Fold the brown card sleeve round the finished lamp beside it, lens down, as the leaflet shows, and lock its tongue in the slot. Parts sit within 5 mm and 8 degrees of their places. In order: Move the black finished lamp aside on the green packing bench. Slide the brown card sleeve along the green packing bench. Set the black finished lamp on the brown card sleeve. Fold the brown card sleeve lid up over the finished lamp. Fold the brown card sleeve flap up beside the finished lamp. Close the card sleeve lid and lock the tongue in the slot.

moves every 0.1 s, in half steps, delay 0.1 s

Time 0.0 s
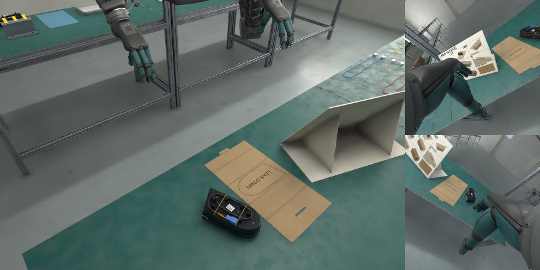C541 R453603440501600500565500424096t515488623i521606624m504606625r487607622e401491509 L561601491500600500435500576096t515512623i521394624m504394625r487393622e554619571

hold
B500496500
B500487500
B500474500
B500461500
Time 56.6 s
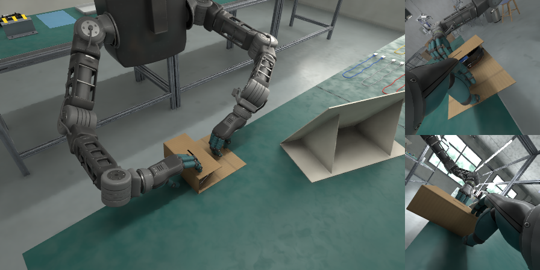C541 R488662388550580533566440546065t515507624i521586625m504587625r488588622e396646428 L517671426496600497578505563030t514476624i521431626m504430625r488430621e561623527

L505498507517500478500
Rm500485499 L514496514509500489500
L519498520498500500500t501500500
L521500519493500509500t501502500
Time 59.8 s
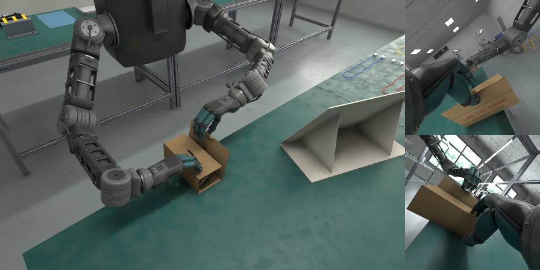C541 R488662387550580533566441546065t515507624i522587625m504587625r488588622e396646428 L500646416460586467566551555038t515480624i521427626m504428625r488427621e560630530

L478496487502502498500e491486477
Ri499499500 L494500497t501497500
Lt501496500
L498500502
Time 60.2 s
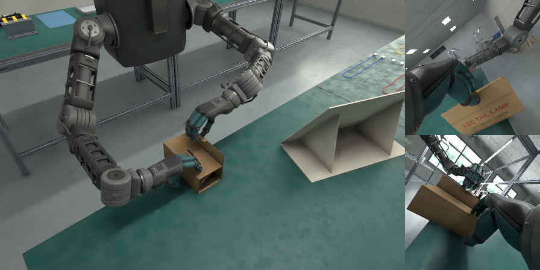C541 R488662387550580533566440546065t515507624i521587625m504587625r488588622e396646428 L497645413461587469568550554038t515480625i521427626m504428625r488427621e557627525

hold
hold
L489504493505500491500
Ri500499500 L480508487512500484500t501496499
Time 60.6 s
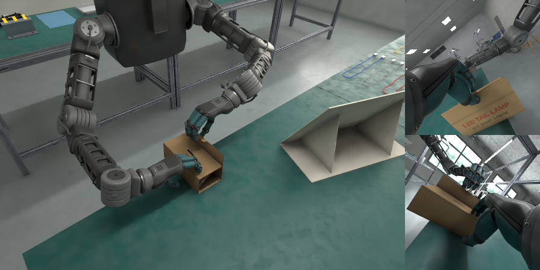C541 R488662387550580533566440546065t515507624i521587625m504587625r488588622e396646428 L496645413461587469568550554037t515479625i521427626m504428625r488427621e557627525

L473512481517500479500
L475516481519500477500
L476520485517500478500
L478522489517500478500
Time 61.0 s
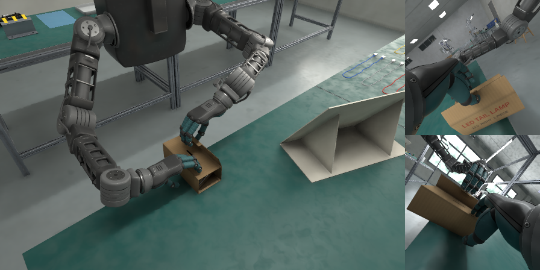C541 R488661387550580533566440546064t515507624i521586625m504586625r488588622e396646428 L492647410475595480574533559035t516478624i521427626m504428625r488427621e554619517

Ri501500500 L483524492515500480500t499498500
Rm500486499 L485524492514500484500
L489522495509500489500t499500501
L494520499505500493500
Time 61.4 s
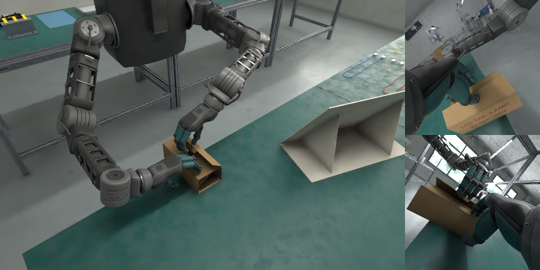C541 R488661387550580533566440546064t515507624i521586625m504586625r488588622e396646428 L490650408487599490577517562034t515477624i521427626m504428625r488427621e549613510

L498514502503500496500t499501501
Rm500487500
L503508506t499503500
Ri499500500 L505508507
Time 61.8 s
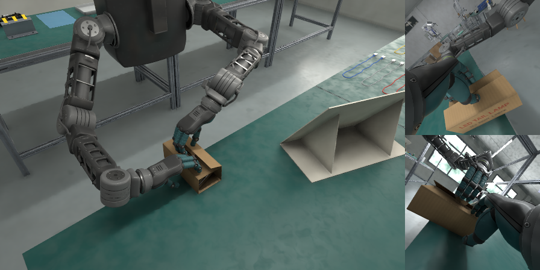C541 R488661387550580533566440546065t515507624i522586625m504586625r488588622e396646428 L489651407490599491577513562034t515476625i521427626m504428625r488427621e547612508

L505508507t499503500
L505506507t499504500
hold
hold
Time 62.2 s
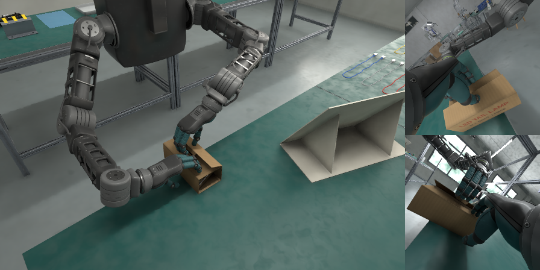C541 R488661387550580533566440546065t515507624i521587625m504587626r488588622e396646428 L490651408490599491577513562035t515478624i521427626m504428625r488427621e547612508

Rm499486499 L503508506
Lt500502500e504498503
hold
hold
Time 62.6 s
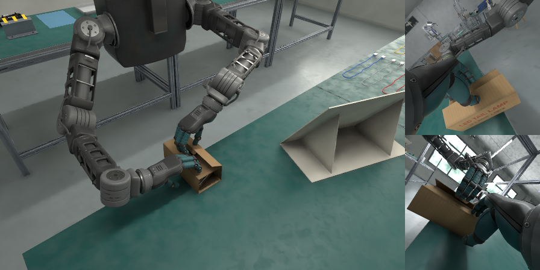C541 R488661387550580533566440546065t515507624i521587625m504587625r488588622e396646428 L490651408490599491577513562037t515479624i521427626m504428625r488427621e548612509

hold
Ri501500500
hold
L498508502t500500501
L496512501
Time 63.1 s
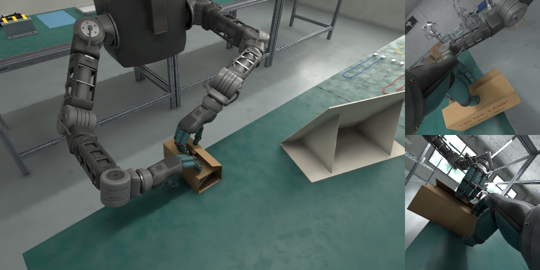C541 R488661387550580533566440546065t515507624i521587625m504587625r488588622e396647428 L490652408490599491577513562037t515480624i521427626m504428625r488427621e548611509

L496514501
L498514500t501499500
Rm500487499 L501514504
L503512506
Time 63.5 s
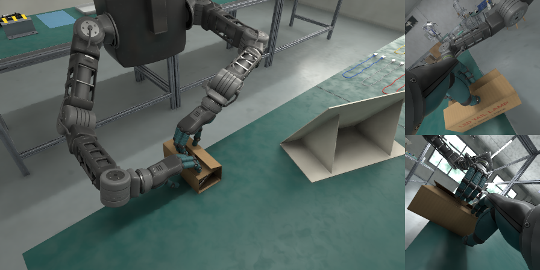C541 R488661387550580533566440546065t515507624i521587625m504586625r488588622e396646428 L490652408490599492577513562038t515480625i521427626m504428625r488427621e547612508

Rm500488499 Lt500498500
hold
hold
Ri499500500 L501510506
L503508506
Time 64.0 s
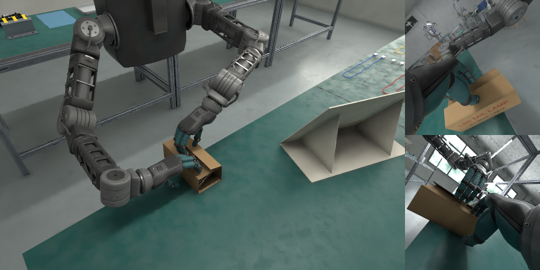C541 R488661387550580533566440546065t515507624i522587625m504587625r488588622e396647428 L490652408490599492577513562036t515479624i521427626m504428625r488427621e547612508

L503508508
L505508507
hold
L503508506t501502500
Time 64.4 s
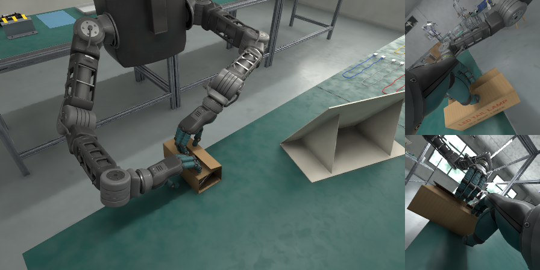C541 R488662387550580533566441546065t515507624i521587625m504587625r488588622e396647428 L491652408490599491577513562034t515476624i521427626m504428625r488427621e548612509

Rm500488500 Lt500503500
Ri500499500
Lt500504501
Lt500504501
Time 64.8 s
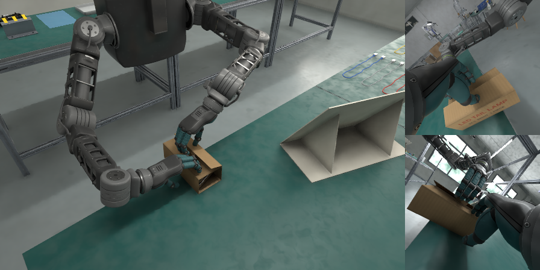C541 R488662387550580533566441546066t515507624i521587625m504587625r488588622e396647428 L491652408490599491577513562034t515477624i521427626m504428625r488427621e548612509

hold
Lt500505501
Ri500499501
hold
L501512506
R497518504i500498500m499486499
R496518503
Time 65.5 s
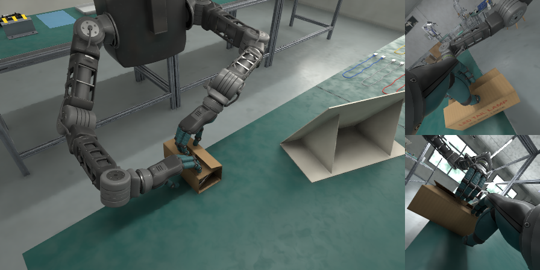C541 R488662387550580533566441546066t515507624i521588626m504588625r488588622e396647428 L491652408490599491577513562036t515478625i521427626m504428625r488427621e548612509

R494518501
R494518501 Lt501504500
Ri501498499
hold
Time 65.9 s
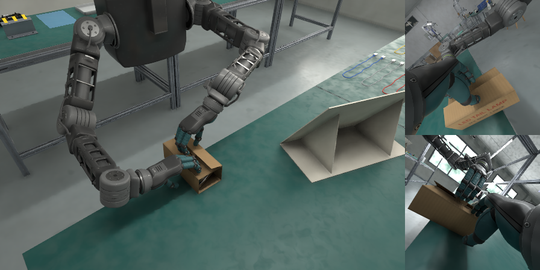C541 R488662387549580533566441546066t515507624i521588626m504588625r488588622e396646428 L491652409490599491577513562036t515479624i521427626m504428625r488427621e548612509

hold
Ri500498500m500485499
hold
hold
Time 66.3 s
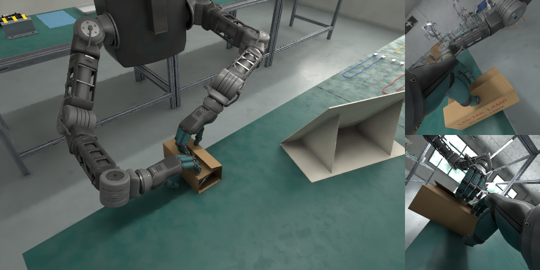C541 R488662387549580533566441546066t515507624i522587625m504588626r488588622e396646428 L491652409490599491577513562038t515480624i521427626m504428625r488427621e548612509

Lt500501501
Rm500484498
Ri500498501
Lt500501500
Ri499498501m500484498 L501508504
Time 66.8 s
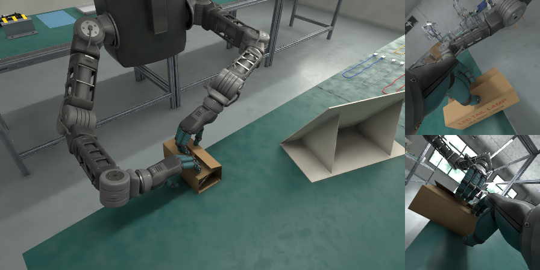C541 R488662387549580533566441546066t515507624i521587625m504588625r488588622e396646428 L491652409490599491577513562037t515479625i521427626m504428625r488427621e548612509

R497518504 L501504504
R499518506 L501498504
R501518506i500498500m500484498 L501494504
R503518508m500484498 L501492504t499500500
